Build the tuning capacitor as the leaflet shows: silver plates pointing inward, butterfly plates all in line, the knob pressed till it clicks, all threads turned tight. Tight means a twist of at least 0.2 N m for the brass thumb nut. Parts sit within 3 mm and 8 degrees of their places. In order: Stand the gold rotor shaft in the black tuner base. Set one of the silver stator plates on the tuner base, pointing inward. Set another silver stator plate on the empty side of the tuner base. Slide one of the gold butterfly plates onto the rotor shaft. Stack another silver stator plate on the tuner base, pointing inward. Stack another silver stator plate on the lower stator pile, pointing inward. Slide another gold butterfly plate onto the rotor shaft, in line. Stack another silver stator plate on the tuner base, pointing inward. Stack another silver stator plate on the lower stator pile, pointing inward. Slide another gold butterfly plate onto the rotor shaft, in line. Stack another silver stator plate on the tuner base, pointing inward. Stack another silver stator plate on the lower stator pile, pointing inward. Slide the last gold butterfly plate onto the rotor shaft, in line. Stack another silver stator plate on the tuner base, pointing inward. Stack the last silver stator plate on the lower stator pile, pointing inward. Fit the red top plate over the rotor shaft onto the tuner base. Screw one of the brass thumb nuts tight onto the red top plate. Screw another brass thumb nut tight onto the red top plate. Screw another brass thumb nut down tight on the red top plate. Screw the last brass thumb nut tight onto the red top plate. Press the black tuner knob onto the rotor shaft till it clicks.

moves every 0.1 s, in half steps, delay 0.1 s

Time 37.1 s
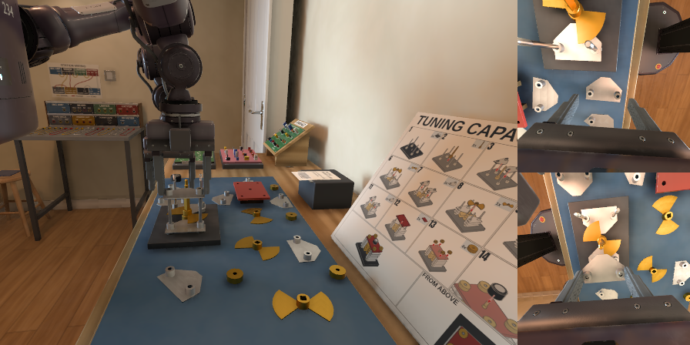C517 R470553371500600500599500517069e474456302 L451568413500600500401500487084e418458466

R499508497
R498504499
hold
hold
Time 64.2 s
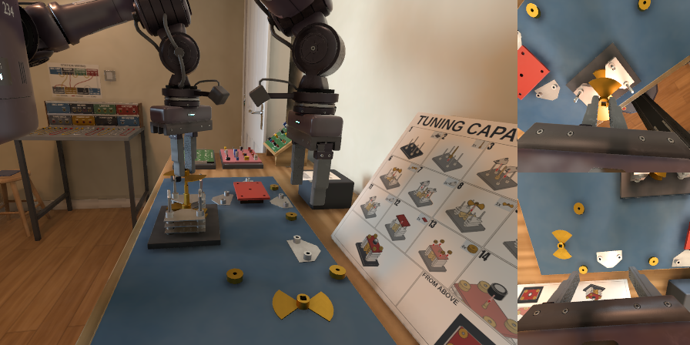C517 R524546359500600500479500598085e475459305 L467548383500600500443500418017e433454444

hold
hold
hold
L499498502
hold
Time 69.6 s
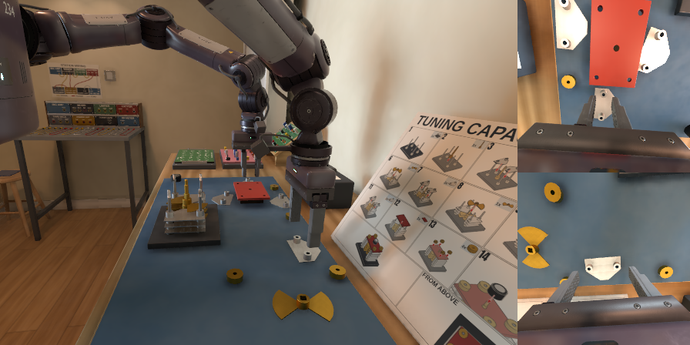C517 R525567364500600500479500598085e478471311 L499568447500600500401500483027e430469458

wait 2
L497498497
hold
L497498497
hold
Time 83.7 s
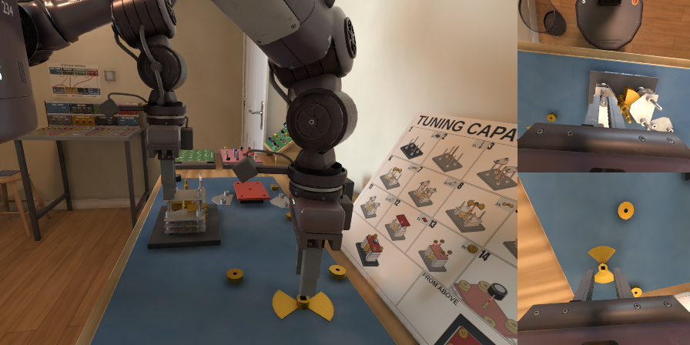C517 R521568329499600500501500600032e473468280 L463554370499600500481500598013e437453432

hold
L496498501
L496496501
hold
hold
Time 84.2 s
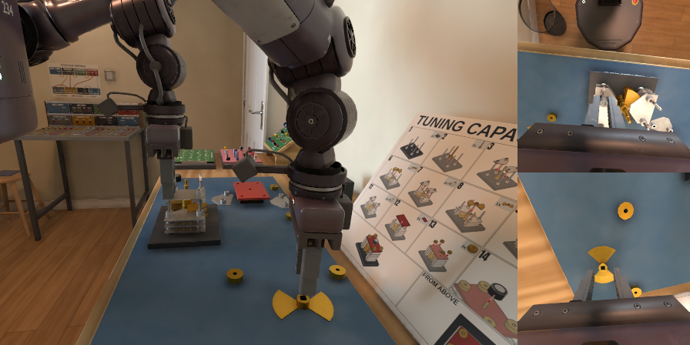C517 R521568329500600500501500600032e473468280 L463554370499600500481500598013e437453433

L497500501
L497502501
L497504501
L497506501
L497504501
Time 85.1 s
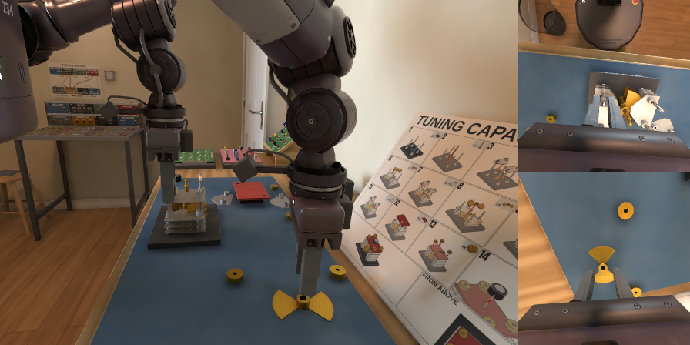C517 R521568329500600500501500600032e473468280 L463555370499600500481500598013e438454432

R497516501 L497508501
R496532499 L497518501
R496534499 L497524501
R498526499 L497524501
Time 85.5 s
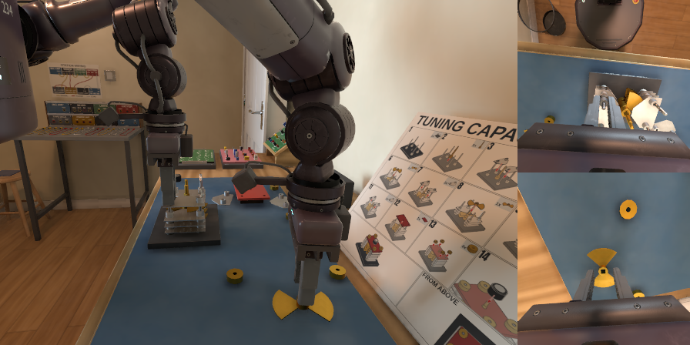C517 R521573329499600500501500600032e474471280 L463559370499600500481500598013e439456432

R497516501 L496516501
R497508501500500500481 L496508501501500498512
hold
hold
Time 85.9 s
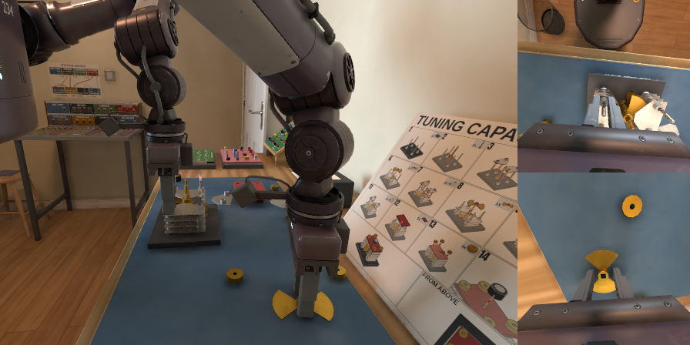C517 R521576329499600500501500600032e474473281 L463561370500600501481499598013e440457431

hold
hold
hold
R496494501 L497496501
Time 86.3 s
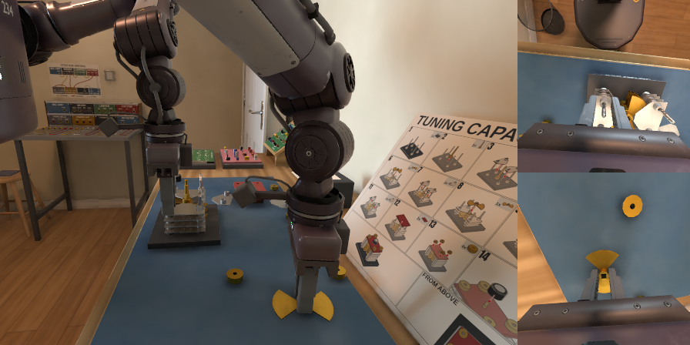C517 R521576329499600500501500600017e474473281 L463562370500600501481499598025e440458431

R496478501 L497480501
R497458501 L497462501498500499540
R494426500500492500500 L497446503498500499540
R488400498500478500500 L500440506500500500540
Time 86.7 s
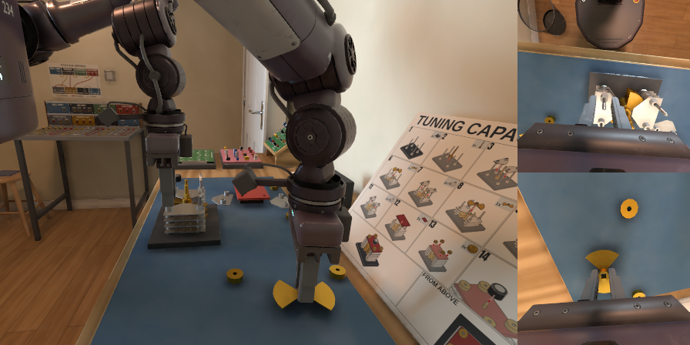C517 R521570329499600500500500600017e473471280 L463556370500600500481500598025e438455432

R479396494500460500500e478444486 L512458515500500500540
R469412493498440499500 L528482527500500500540
R460444500498422499500 L553496549500500500536e494494511
R452474510499410502500 L572500566500502500500
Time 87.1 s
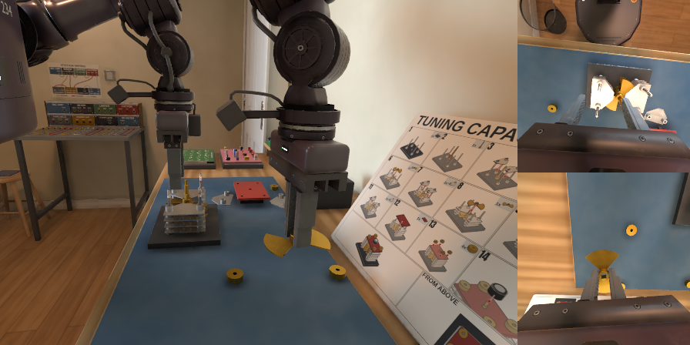C517 R516549328501600500463500593017e468459275 L468549374500600500481500598065e435451435

R444492525499406502500 L581500576
R437498539500404500500 L582500579500502500500
R432498554500404500500 L582498579
R429496568500404500500e507476541 L582498579
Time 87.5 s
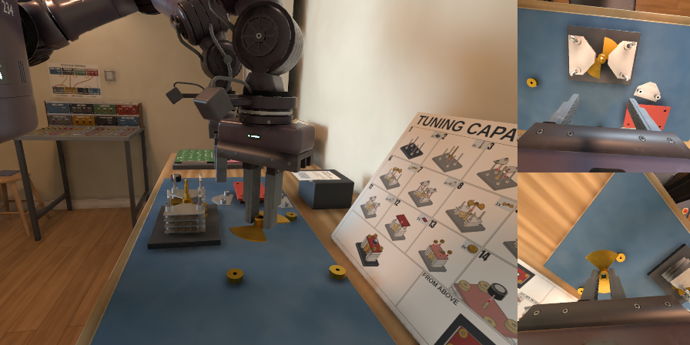C517 R501548336500600500407500537017e466454275 L489549393499600500482500598084e435452438

R425496585500404500500e511472559 L582498579501502498500
R420498599500404500500e514476573 L585502577
R415498612499404502500e515478593 L587514578501502498500
R414500622501408503500e511480610 L581534576e537568456
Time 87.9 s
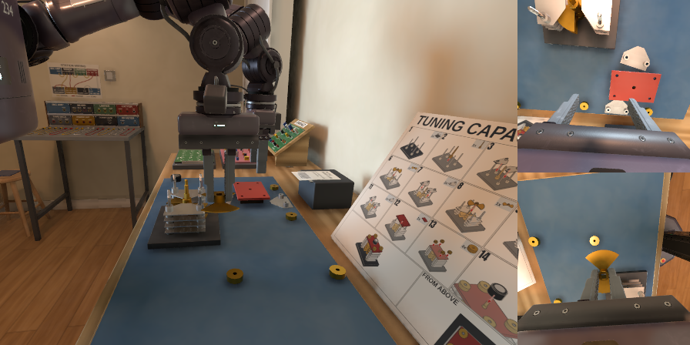C517 R487547354501600499404500472017e467449285 L506550408499600500483500599084e437455435

R419500620502418501500 L568560565501502498500e542602454
R429498608502430501500 L551580552
R448498579500452500500 L528570529
R468498548500472500500 L510544508
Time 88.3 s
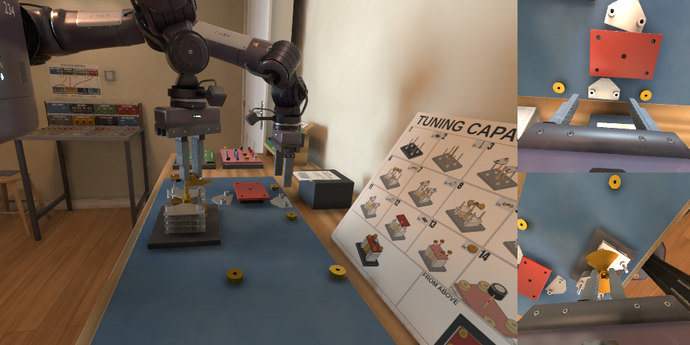C517 R470548380500600499438499421017e468445313 L521565422499600500485500599084e446476424

R484496522502486501500 L499520497
L495506496500500500500
hold
hold
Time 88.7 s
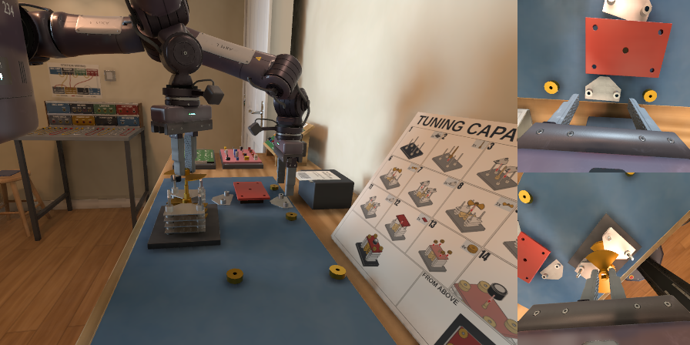C517 R467547383500600500443500417017e467444316 L522568422499600500485500599084e446478422

hold
hold
R499500497 L492498499
L490496498
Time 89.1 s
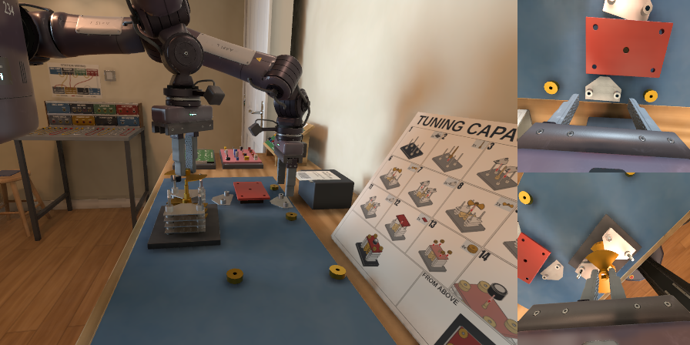C517 R468547383500600500443500418017e467445315 L522568421499600500485500599084e446479422

hold
hold
hold
R498502499
R498508499
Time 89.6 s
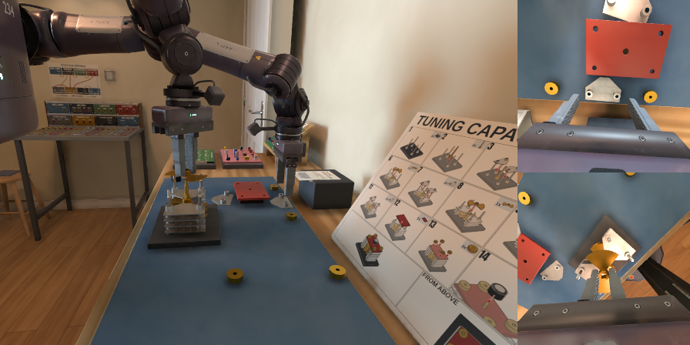C517 R468548383500600500443500418017e468445315 L521567421499600500485500599084e446478423

R496514499
R496518499
R498520499
R498520499
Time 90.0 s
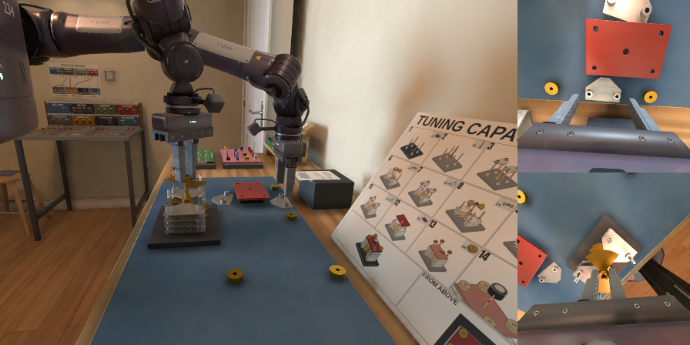C517 R468551383500600500443500418017e468446316 L521567421499600500485500599084e446478423

R498522499
R498522499
R498522499
R498520499
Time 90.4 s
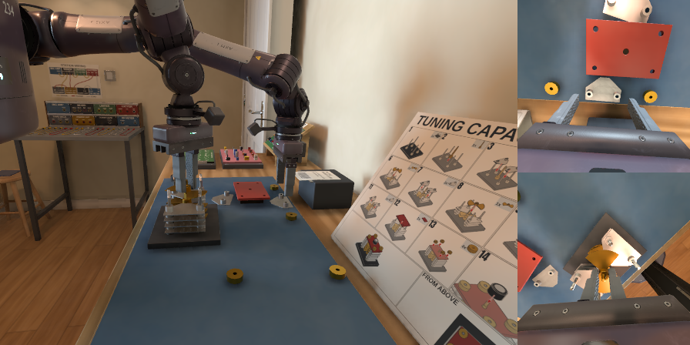C517 R468557383500600500443500418017e470449317 L521567421499600500485500599084e446478423

hold
R498502499
hold
hold
L494516500
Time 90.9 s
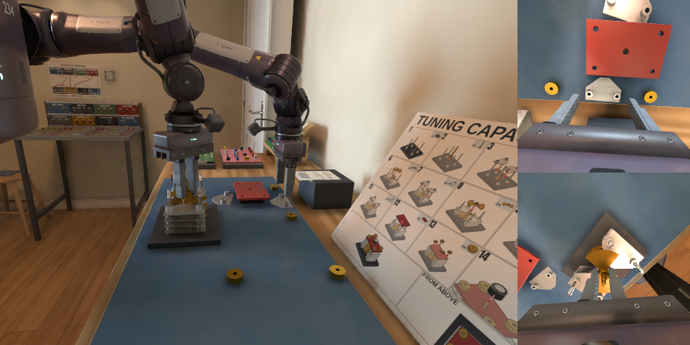C517 R468559383500600500443500418017e470451318 L521567421499600500485500599084e446478423

L494534500
R498500499 L494536498
L494526498
R496504499 L494516500
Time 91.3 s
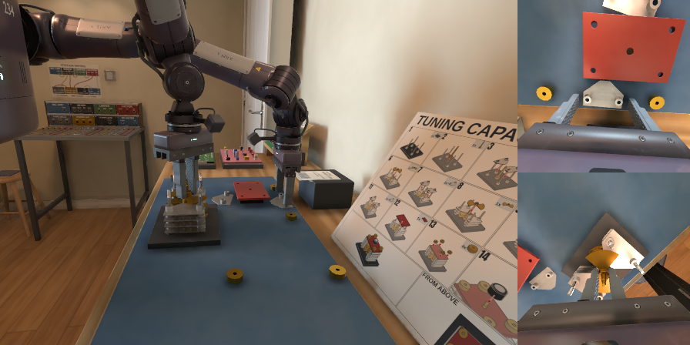C517 R468559383500600500443500418017e470451318 L521574421499600500485500599084e446482422

R496504499500500500513 L494508500501500498481
R498502499 L494502500
hold
hold
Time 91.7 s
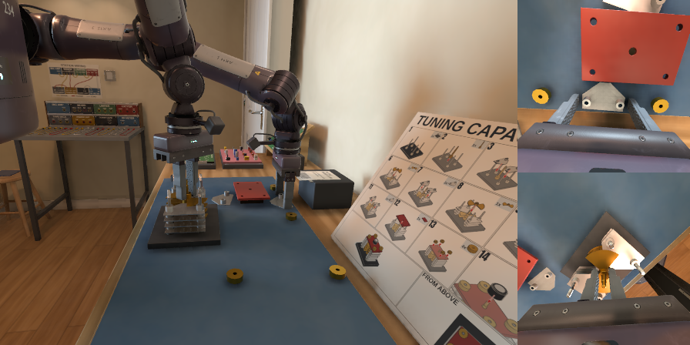C517 R468560383500600500443500418019e471451319 L521576421500600500485500599084e446483422

hold
hold
R498496499 L494494500
R498484499 L494478500
R498466499500500500510 L492456499500498500500
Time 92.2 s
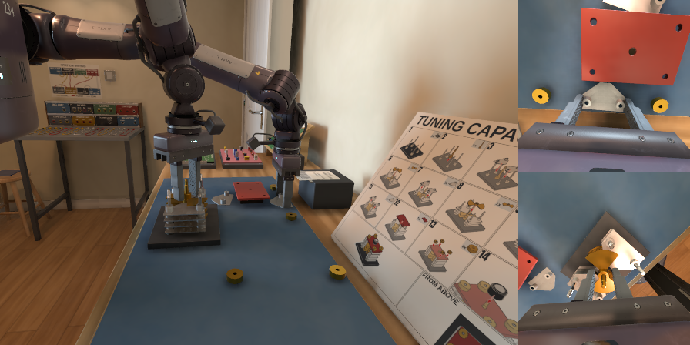C517 R468560383500600500443500418030e471451318 L521576421500600500485500599069e446483423

R497446497 L481422493500490500500
R502436490 L466396488499478502500
R513454471500504500500 L440396476499458502500
R525478449500508500500 L417416464499438502500
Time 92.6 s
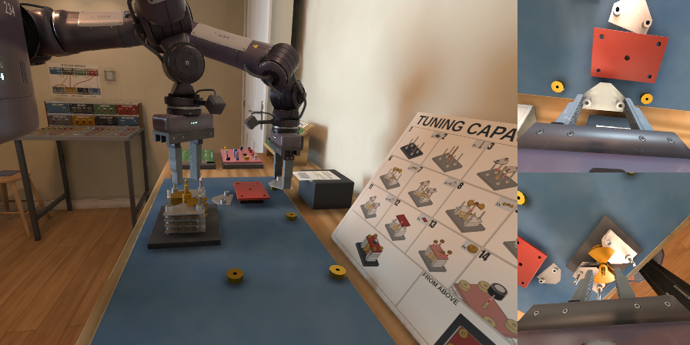C517 R469549382500600500443500418040e468446314 L518560420500600500477500597069e444471429

R541492428500512500500 L402450454499422502500e462464576
R551498412500514500500 L389482447499410502500e465484568
R554500403500516500500 L386496444499408502500e469508563
R554500403498516499500 L386498444499408502500e476514549
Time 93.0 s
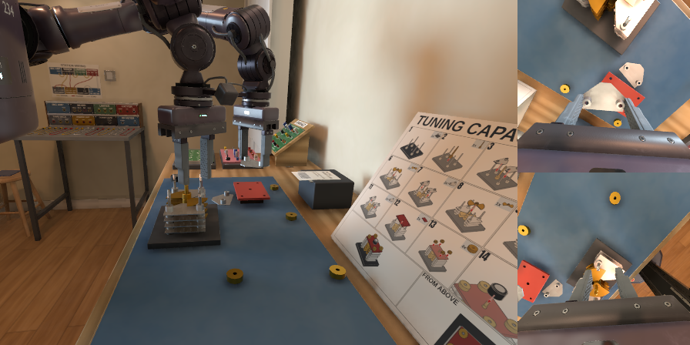C517 R477546367500600500436500423040e468445299 L498548411500600500428500569069e435461447

R551500406498514499500 L389500447499410502500e480494527
R550498408498514499500e490526426 L396502452499416502500e481470510
R549498411500514500500 L412502460499430502500e485464499
R547500417500512500500 L435502468499448502500e490466492
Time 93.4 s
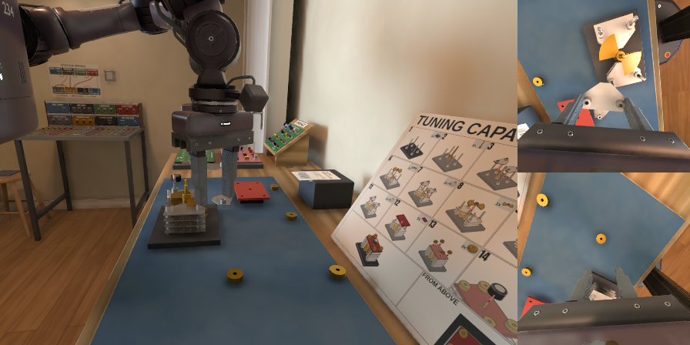C517 R489546346500600500428500431040e465448281 L475548399501600500400501509069e429459455

R535500438499510497500 L460504481499468504500e496482492
R520498463 L479504493499486502500
R510498484498502499500 L491502501499494502500
hold
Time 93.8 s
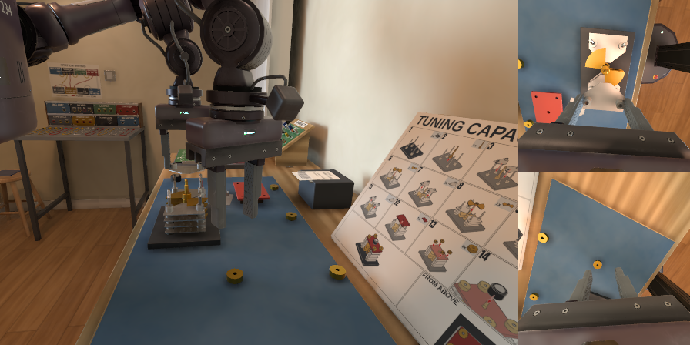C517 R497547331500600500423500436040e462450271 L465548394500600500402500482069e427454454

hold
L496500501
hold
hold
